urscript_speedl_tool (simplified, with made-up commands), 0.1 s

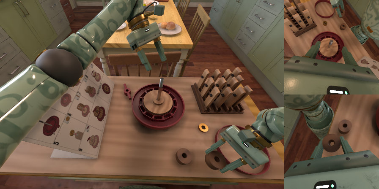R 252 453 76, -57 76 -30, -46 0 89, 52. L 51 265 361, 45 76 -46, -72 0 -69, 71. Base. Head 1 51. Camera 546, 0 78 62, 100 0 0

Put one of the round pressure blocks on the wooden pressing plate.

right: speedl(in_tool([0.000, 0.000, 0.000, 0.00, 0.00, 0.00]), a=5)
right: rq_move(155)
left: speedl(in_tool([0.000, 0.000, 0.000, 0.00, 0.00, 0.00]), a=5)
left: rq_move(91)
set_base([-0.024, -0.007, 0.06])
set_head([0.00, 0.00])
